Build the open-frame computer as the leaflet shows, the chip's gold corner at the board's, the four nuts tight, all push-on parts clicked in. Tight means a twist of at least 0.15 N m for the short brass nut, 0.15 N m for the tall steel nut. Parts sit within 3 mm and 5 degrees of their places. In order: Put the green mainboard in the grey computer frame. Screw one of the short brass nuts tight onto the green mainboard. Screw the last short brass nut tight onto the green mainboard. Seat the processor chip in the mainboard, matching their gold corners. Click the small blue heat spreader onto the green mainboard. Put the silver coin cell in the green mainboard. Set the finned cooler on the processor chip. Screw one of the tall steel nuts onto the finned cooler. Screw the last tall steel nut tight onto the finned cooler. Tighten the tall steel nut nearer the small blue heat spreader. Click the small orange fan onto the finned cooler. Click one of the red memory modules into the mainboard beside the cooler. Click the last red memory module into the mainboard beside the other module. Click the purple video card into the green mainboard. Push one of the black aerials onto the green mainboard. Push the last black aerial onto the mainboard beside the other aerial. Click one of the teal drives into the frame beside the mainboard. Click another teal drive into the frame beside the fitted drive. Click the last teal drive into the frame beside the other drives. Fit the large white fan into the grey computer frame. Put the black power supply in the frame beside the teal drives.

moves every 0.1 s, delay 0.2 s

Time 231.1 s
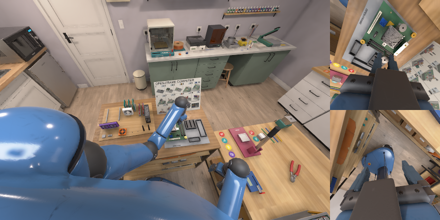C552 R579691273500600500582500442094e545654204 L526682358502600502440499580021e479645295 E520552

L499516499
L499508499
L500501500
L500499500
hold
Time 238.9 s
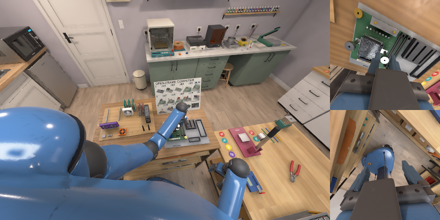C552 R580691273500600500582500442094e545654204 L527695358500600500584500554031e479646294 E520552

L500499500500448500500
L500500500500448500500
L499500500500447500500
L500499500501459500500
L500500499501481500500
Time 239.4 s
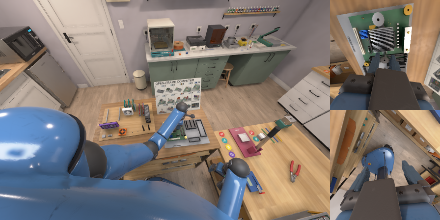C552 R580691273500600500582500442094e545654204 L526695358500600499498501600031e479646295 E520552

hold
hold
L500499500500500500469
hold
L500500500
hold
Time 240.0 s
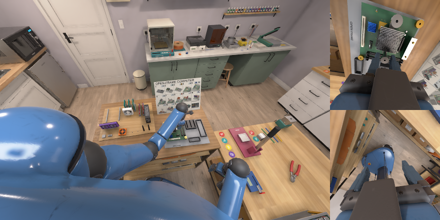C552 R580691273500600500582500442094e545654204 L526694358500600500481500598022e479646294 E520552

hold
hold
L500500500500513500500
L500500500500535500500
L500500500500548500500
L500500500500552500500
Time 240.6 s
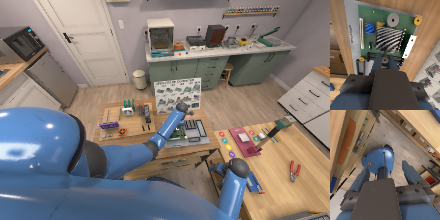C552 R580691273500600500582500442094e545654204 L526695358500600500516500599021e479646294 E520552

L500500500500553500500
L500500500500553500500
L500500500500553500500
L500500500500553501500
L500500500500553501500
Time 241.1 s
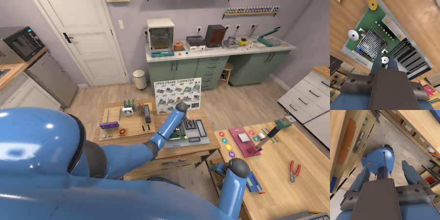C552 R580691273500600500582500442094e546654204 L526695358500600500588500547021e479646294 E520552

L500500500500552500500
L500500500500553500500
L500500500500553500500
L500500500500553500500
L500500500500553500500
